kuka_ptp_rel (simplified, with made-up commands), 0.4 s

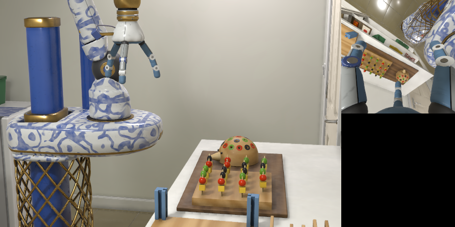R joints -11 -24 -58 119 -21 75 -129, 190 -267 319, 0 0 -100, 0 100 0, 142, tips 0 -82 147, 71 41 147, -71 41 147. Torso joints 570. Base. Camera 509 -1658 503, -14 97 -20, 99 14 -1

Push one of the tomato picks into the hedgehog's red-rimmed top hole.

PTP_REL {A1 -0.03, A2 0.01, A3 -0.13, A4 -0.04, A5 0.00, A6 0.00, A7 -0.10}
SET_base({forward 64.2, left 30.1, turn_left -3.62})
